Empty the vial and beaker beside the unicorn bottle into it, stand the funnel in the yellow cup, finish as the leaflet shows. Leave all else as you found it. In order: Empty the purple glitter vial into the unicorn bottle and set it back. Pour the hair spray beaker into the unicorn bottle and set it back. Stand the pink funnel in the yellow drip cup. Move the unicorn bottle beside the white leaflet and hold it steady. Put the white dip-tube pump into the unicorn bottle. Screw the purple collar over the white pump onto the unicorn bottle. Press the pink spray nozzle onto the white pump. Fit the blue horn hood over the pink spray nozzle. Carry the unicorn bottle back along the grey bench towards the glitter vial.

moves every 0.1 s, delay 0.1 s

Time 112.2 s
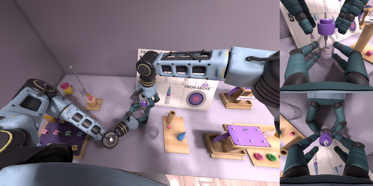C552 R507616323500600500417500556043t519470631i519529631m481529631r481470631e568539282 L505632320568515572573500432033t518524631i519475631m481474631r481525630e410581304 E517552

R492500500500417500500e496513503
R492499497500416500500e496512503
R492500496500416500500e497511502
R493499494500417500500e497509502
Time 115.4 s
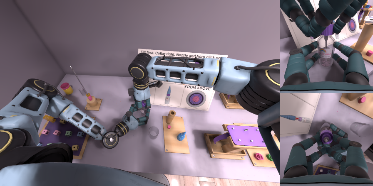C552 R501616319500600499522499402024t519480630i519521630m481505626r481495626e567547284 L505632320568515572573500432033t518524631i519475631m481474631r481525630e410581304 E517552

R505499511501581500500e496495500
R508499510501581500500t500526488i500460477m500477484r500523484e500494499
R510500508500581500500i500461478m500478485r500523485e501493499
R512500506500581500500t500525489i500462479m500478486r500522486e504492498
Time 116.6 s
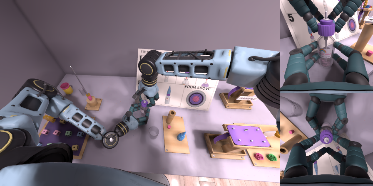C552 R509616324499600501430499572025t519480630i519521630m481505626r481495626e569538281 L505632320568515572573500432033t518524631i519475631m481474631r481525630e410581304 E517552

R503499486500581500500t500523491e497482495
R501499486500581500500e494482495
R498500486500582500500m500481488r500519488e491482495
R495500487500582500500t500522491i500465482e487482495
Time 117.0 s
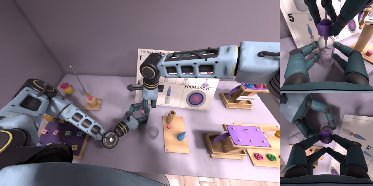C552 R510616320500600501509499600025t519480630i519521630m481505626r481495626e569532280 L505632320568515572573500432033t518524631i519475631m481474631r481525630e410581304 E517552

R493500489500581500500i500466483m500483489r500518489e483482495
R491500491500581500500t500521492i500467484m500483490r500517490e480483495
R490500494500581500500m500484490r500516490e477484494
R490500496500577500500t500516494i500475489m500488493r500512493
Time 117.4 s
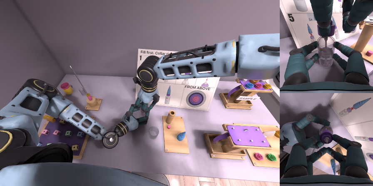C552 R508617316501600500582499557025t519480630i519521630m481505626r481495626e564527278 L505632320568515572573500432033t518524631i519475631m481474631r481525630e410581304 E517552

R492500498500557500500t500505499i500491498m500496498r500504498
R495500499500534500500t500499500i500501500m500501500r500499500
Rt500497500i500503500m500503500r500497500
Rt500496500i500505500m500504500r500496500
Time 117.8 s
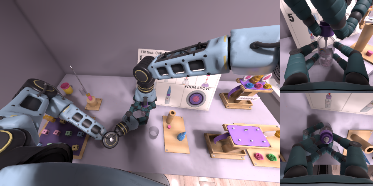C552 R505617316501600500600499493027t519478631i519522631m481506627r481494627e559523277 L505632320568515572573500432033t518524631i519475631m481474631r481525630e411581304 E517552

hold
R501499499i500502500
Rt500501500i500499500m500510503r500490503
R501499499500496500500t500496500i500503500m500517503r500483503
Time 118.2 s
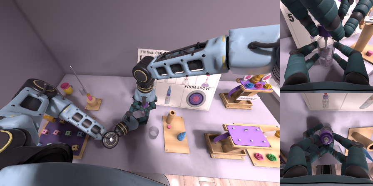C552 R505617316501600500599499488035t519475630i519526631m481510627r481490627e558523277 L505632320568515572573500432033t518524631i519475631m481474631r481525630e410581304 E517552

R504499501500475500500i500504500m500517503r500483503
R506500504500451500500m500512502r500488502e514511505
R509500506500432501500m500507501r500493501e518514506
R509500506500423501500t500499501m500504501r500496501
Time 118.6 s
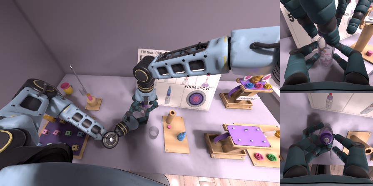C552 R506616316501600500600499508041t519471630i519529631m481526630r481474630e560525277 L505632320568515572573500432033t518524631i519475631m481474631r481525630e410581304 E517552

R508499506500419500500
R507499506500417500500e517519506
R505500507500417500500e513518505
R503500508500417500500e510518505
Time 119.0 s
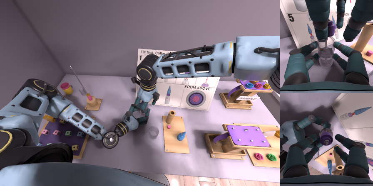C552 R508616318501600500560499580043t519470631i519530631m481529631r481471631e566530279 L505632320568515572573500432033t518524631i519475631m481474631r481525630e410581304 E517552

R501500508500417500500e508519505
R500500508500417500500e505518505
R498500507500417500500e502518505
R496500506500417500500e501517504
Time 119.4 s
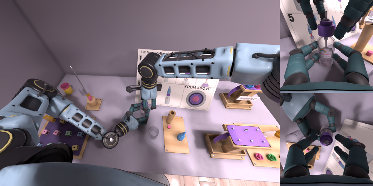C552 R509617321500600500476500597043t519470631i519530631m481530631r481470631e568536281 L505632320568515572573500432033t518524631i519475631m481474631r481525630e410581304 E517552

R494500505500417501500e499516504
R493499504500417501500e497515504
R492499502500417500500e495514504
R492500500500417500500e496513503
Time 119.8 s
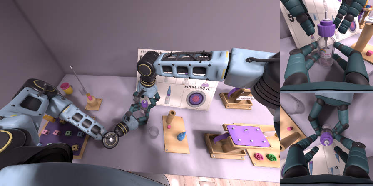C552 R507617323499600500410499543043t519470631i519530631m481530631r481470631e568540282 L505632320568515572573500432033t518524631i519475631m481474631r481525630e410581304 E517552

R491500498500417500500e494511503
R492500496500417500500e496509502
R493499495500417500500e497510502
R495499493500416500500e500508501
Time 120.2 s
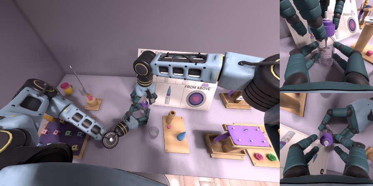C552 R504617323499600499410499457043t519470631i519530631m481530631r481470631e567544283 L505632320568515572573500432033t518524631i519475631m481474631r481525630e410581304 E517552

R496500491500416500500e501508501
R498500490500417500500e503505500
R499500490500417500500e504506500
R501499490500417501500t500501500i500499500m500499500r500501500e506505500
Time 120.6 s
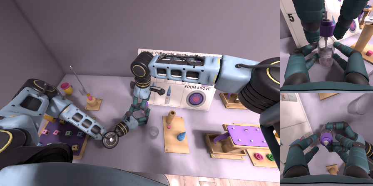C552 R503617321500600499477499403043t519470631i519530631m481530631r481470631e567546283 L505632320568515572573500432033t518524631i519475631m481474631r481525630e410581304 E517552

R502499488500417500500t500507498i500490498m500490498r500510498e506505500
R502500487500421500500t500501500i500499500m500499500r500501500e508504499
R501500490500442500500t500510498i500487497m500487497r500514497e506504499
R500500494500466500500t500498501i500503501m500503501r500497501e504502499
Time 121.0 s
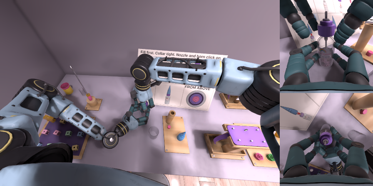C552 R503617318501600500560499420034t519474630i519525630m481525630r481475630e569548283 L505632320568515572573500432033t518524631i519475631m481474631r481525630e410581304 E517552

R501500497500485500500e501501500
hold
hold
hold
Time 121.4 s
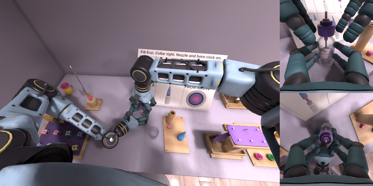C552 R503617316501600500581499442037t519473631i519526631m481526631r481474631e570548283 L505632320568515572573500432033t518524631i519475631m481474631r481525630e410581304 E517552

Rt500501500i500499500m500499500r500501500
Rt500508498i500489497m500488497r500512497
R501499499t500503500i500497500m500497500r500503500
Rt500511497i500484496m500484496r500516496
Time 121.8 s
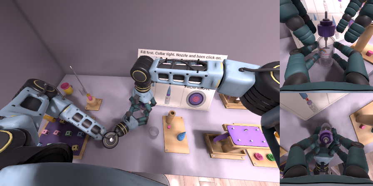C552 R503617316501600500581499442035t519474631i519525631m481525631r481475631e570548283 L505632320568515572573500432033t518524631i519475631m481474631r481525630e410581304 E517552

Rt500499500i500503501m500498501r500502501
Rm500498501r500503501
Rt500500501i500501501m500504502r500497502
Rt500512497i500482495m500486495r500514495
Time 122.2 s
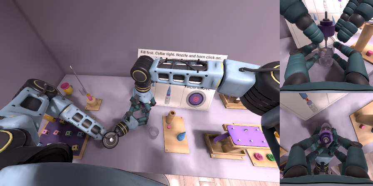C552 R503617316501600500581499442031t519476631i519523631m481517630r481483630e570548283 L505632320568515572573500432033t518524631i519475631m481474631r481525630e410581304 E517552

Rt500523491i500466484m500470484r500530484
Rt500529485i500458474m500461474r500538474
R500499499500504500500m500473481r500527481
R497499502500524500500t500529486i500458474m500473481r500527481
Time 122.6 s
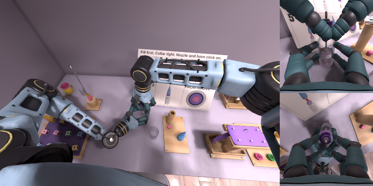C552 R503617316501600500581499442025t519479630i519520630m481505626r481495626e570548283 L505632320568515572573500432033t518524631i519475631m481474631r481525630e410581304 E517552

R495499505500547500500e491497501
R494499508500566500500 Li499531488m499534484r499467485
R496499510501575500500
R498499511501579500500e491497501
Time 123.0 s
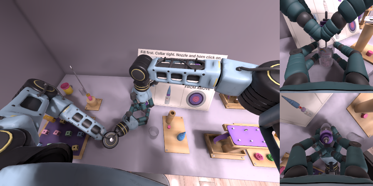C552 R502617318501600499554499416024t519480630i519520630m481505626r481495626e568548283 L505632320568515572573500432033t518524631i519475631m481474631r481525631e410581304 E517552

R501499511501580500500e494495500 Li499531488m499534484r499467485
R503499511501581500500e495495500 Li499531488m499534484r499467485
R506499511501581500500e497495500 Li499531488m499534484r499467485
R508499510501581500500e500494499 Li499531488m499534484r499467485
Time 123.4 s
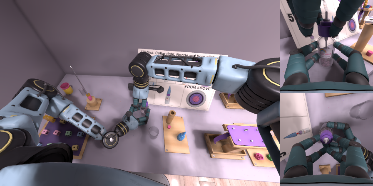C552 R501617321500600499473499404024t519480630i519520630m481505626r481495626e566546284 L505632320568515572573500432033t518524631i519475631m481474631r481525631e410581304 E517552

R510499507501580500500e502493499 Li499531488m499534484r499467485
R512499505500580500500e505492498 Lt501481495i499531488m499534484r499467485
R513499503500581500500e506492498 Li499531488m499534484r499467485
R514499500500581500500e507489497 Li499531488m499534484r499467485
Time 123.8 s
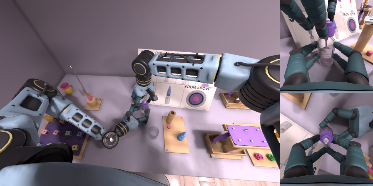C552 R504617324499600500410499457024t519480630i519520630m481505626r481495626e566544283 L505632320568515572573500432033t518524631i519475631m481474631r481525631e410581304 E517552

R513499497500581499500e506489497 Lt500481494i499531488m499534484r499467485
R513499494500581500500e508487496 Li499531488m499534484r499467485
R512499492500581500500e506486496 Li499531488m499534484r499467485
R510499490500580500500e506485495 Li499531488m499534484r499467485
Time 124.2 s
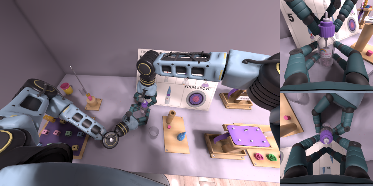C552 R508617324499600500409499541024t519480630i519520630m481505626r481495626e569541282 L505632320568515572573500432033t519524631i519475631m481474631r481525631e410581304 E517552

R508499488500580500500e501484496 Li499531488m499534484r499467485
R505499487499581500500e501484495
R503499486500579500500e497482495
R501499487500571500500t500528487i500457473e495485496
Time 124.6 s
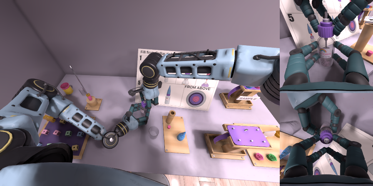C552 R510617321500600501472499596024t519480630i519520631m481505626r481495626e570536281 L505632320568515572573500432033t519524631i519475631m481474631r481525631e410581304 E517552

R499499490500558500500e494488497
R499499493499539500500e496493498
hold
hold
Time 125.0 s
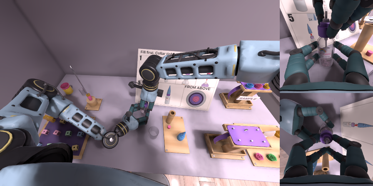C552 R510617319500600501537499593024t519480630i519520631m481505626r481495626e568532279 L505632320568515572573500431033t519524631i519475631m481474631r481525631e410581304 E517552

hold
hold
hold
R500499497500508500500
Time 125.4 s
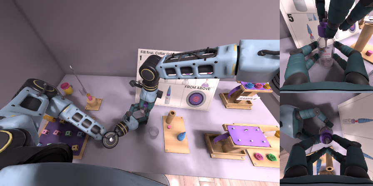C552 R510617318500600500544500590024t518480630i519520631m481505626r481495626e568531279 L505632320568515572573500431033t519524631i519475631m481474631r481525631e410580304 E517552

R500499497501514500500
R499499496501518500500
R499499496500517500500
R500499497500513501500
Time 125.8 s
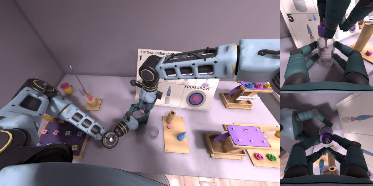C552 R510617318501600501553499585024t518480630i519520631m481505626r481495626e568531279 L505632320568515572572500431033t519524631i519475631m481474631r481525630e410580304 E517552

hold
hold
R501499499500502500500
hold
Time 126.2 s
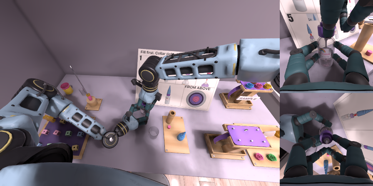C552 R509617317500600501561499579024t518480630i519520630m481505626r481495626e568530279 L505632319568515571572500431033t519524631i519475631m481474631r481525630e410580304 E517552

hold
Rt501521491i500466481m500479486r500521486
Rt500508498i500487496m500492496r500508496
Rt500499500i500501500m500501500r500499500
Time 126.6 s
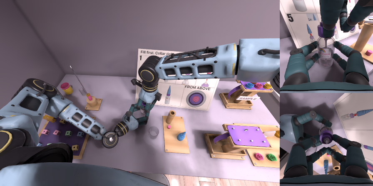C552 R509617317500600500561499579024t518480630i519520630m481505626r481495626e567530279 L505632320568515571572500431033t519524631i519475631m481474631r481525630e410580304 E517552

Rt500497500i500503500m500503500r500497500
Rt500495500i500505500m500505500r500495500
Rt501493501i500506500m500514503r500486503
Rm500516504r500484504
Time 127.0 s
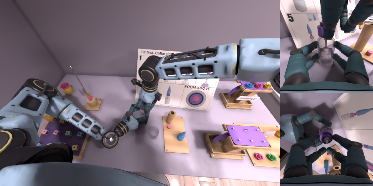C552 R509617317500600500562499579031t518476630i519524631m481508626r481492627e567530279 L505632320568515572573500431033t519524631i519475631m481474631r481525630e410580304 E517552

Rt501499500i500502500m500514503r500486503
R500497499t500501500m500509502r500491502
R500486499i500499500m500505501r500494501
R500474499501498500500t500504500i500495500m500497501r500503501
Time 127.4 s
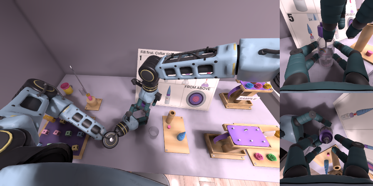C552 R509617317500600500562499579039t519472631i519528631m481524630r481477630e567530279 L505632320568515572573500432033t519524631i519475631m481474631r481525630e410581304 E517552

R501473498507487499500t500504500e506481490
R501480498515473498500t500504500e509477487
R502488498523459497500t500504500i500496500e512476485
R502494498528449497500t500507499i500489498m500489497r500511497e516477483
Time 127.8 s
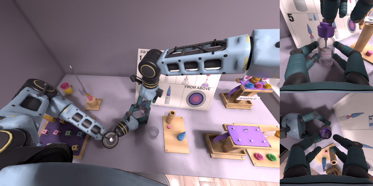C552 R509610317501600506553494584031t519476631i519523631m481521631r481479631e569525277 L505632320568515572573500432033t519524631i519475631m481474631r481525630e410581304 E517552

R503497497531443497500t500502500i500498500m500499500r500501500e520479482
R503499496532440496500t500509497i500486495m500486495r500514495
R504500495532438496500t500499501i500503501m500505501r500495501
R504501494531438495500t500498501
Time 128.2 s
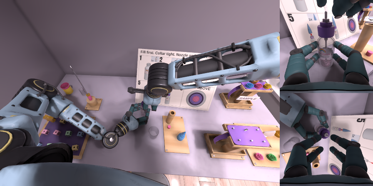C552 R510609318492593536500464593019t519482630i519517630m481516630r481485630e574518271 L505632320568515572573500432033t519524631i519475631m481474631r481525630e410581304 E517552

R505502493531438494500
R506502492531438494500m500504501
R506502491532438493500
R507502490533439493500
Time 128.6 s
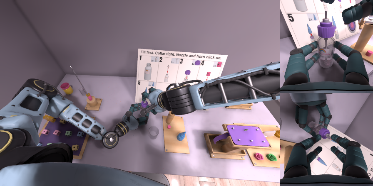C552 R511609318466579552445439557023t519480631i519520631m481520631r481480631e586519267 L505632320568515572573500432033t519524631i519475631m481474631r481525630e410581304 E517552

R509503489534440492500
R511503489534440492500
R512503488534440491500
R514503487534440490500
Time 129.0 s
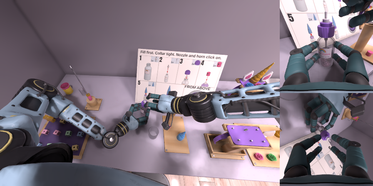C552 R512609315439564546424436489024t519480631i519520631m481520631r481479631e600528262 L505632320568515572573500432033t519524631i519475631m481474631r481525630e410581304 E517552

R516503486534440489500
R517503485534440487500
R518502485533440486500
R518501485533440485500
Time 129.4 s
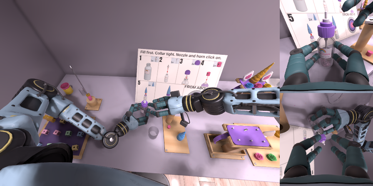C552 R516610310423559523447460425024t519480631i519520631m481520631r481479631e607534258 L505632320568515572573500432033t519524631i519475631m481474631r481525630e410581304 E517552

R518500485532440485500
R519499485532440485500
R519499485531440484500
R518499486530440484500
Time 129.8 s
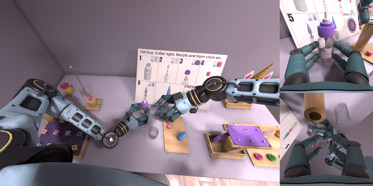C552 R522610305427568496503497400024t519480631i519520631m481520631r481479631e607535259 L505632320568515572573500432033t519524631i519475631m481474631r481525630e410581304 E517552

R517499487530440483500
R517499487529439483500
R517499488529439483500e482481507
R516499488528438483500e482479505
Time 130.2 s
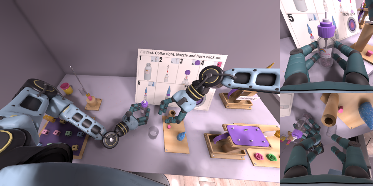C552 R528611300448583480563521425024t519480631i519520631m481520631r481479631e604532261 L505632320568515572573500432033t519524631i519475631m481474631r481525630e410581304 E517552

R515500488527438483500e483478503
R515501489526438483500e484478500
R514502490525439483500e485479499
R513505491523442484500e487481498
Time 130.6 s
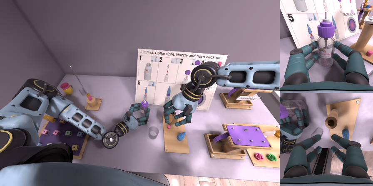C552 R534611297478596483597520488024t519480631i519520631m481520631r481479631e599525262 L505632320568515572573500432033t519524631i519475631m481474631r481525630e410581304 E517552

R510514493517455487500
R506525495511470492500
R503534497
R501537499503493498500
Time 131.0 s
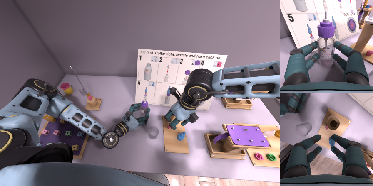C552 R538615295498600498591502541024t519480631i519520631m481520631r481479631e595521262 L505632320568515572573500432033t519524631i519475631m481474631r481525630e410581304 E517552

R500529499
R500517499
hold
hold
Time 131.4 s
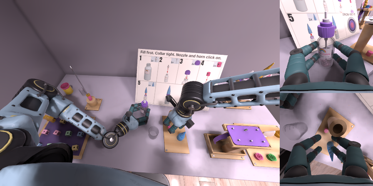C552 R538625295500600500588500547024t519480631i519520631m481520631r481479631e593524266 L505632320568515572573500432033t519524631i519475631m481474631r481525630e410581304 E517552

hold
hold
R500508499
R500517499
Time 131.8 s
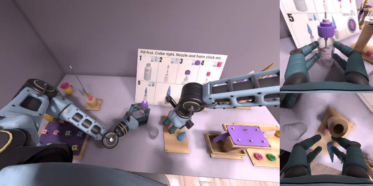C552 R539625295500600500588500547024t519480631i519520631m481520631r481479631e593525266 L505632320568515572573500432033t519524631i519475631m481474631r481525630e410581304 E517552

R500525499
R500529499500499501500e501524511
R500527500e504527510
R500523499e507526507
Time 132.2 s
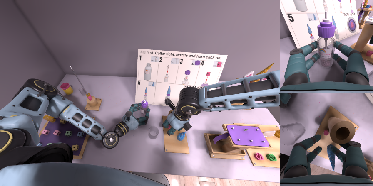C552 R539631295500600500588500547024t519480631i519520631m481520631r481479631e592528269 L505632320568515572573500432033t519524631i519475631m481474631r481525630e410581304 E517552

R500515499500500500500
hold
hold
Rt500505500i500495500m500496500r500505500
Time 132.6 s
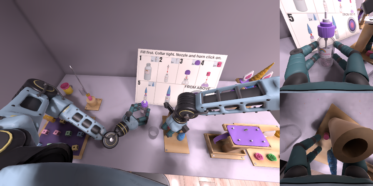C552 R538637295500600500588500547024t519480631i519520631m481520631r481479631e593534271 L505632320568515572573500432033t519524631i519475631m481474631r481525630e410581304 E517552

hold
Rt500505500i500495500m500496500
Rt500505500i500495500m500496500r500505500
Rt500505500i500495500m500496500r500505500
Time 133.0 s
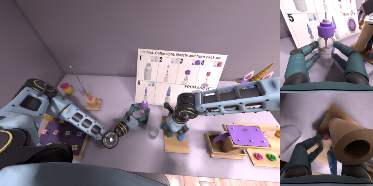C552 R538637295500600500588500547015t519484631i519516631m481517631r481483631e593535271 L505632320568515572573500432033t519524631i519475631m481474631r481525630e410581304 E517552

Rt500503500i500498500m500496500
Rt500499500i500500499m500496500r500505500
Ri500500499m500496500r500505500
Rm500496500
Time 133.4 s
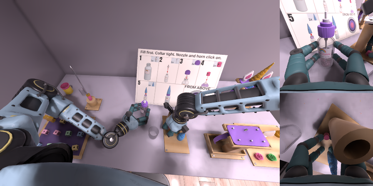C552 R538637295500600500588500547012t519486632i519515632m481513631r481488631e593535271 L505632320568515572573500432033t519524631i519475631m481474631r481525630e410581304 E517552

Rm500496500r500505500
Rm500496500r500505500
Rm500496500
Rt500501500r500501500
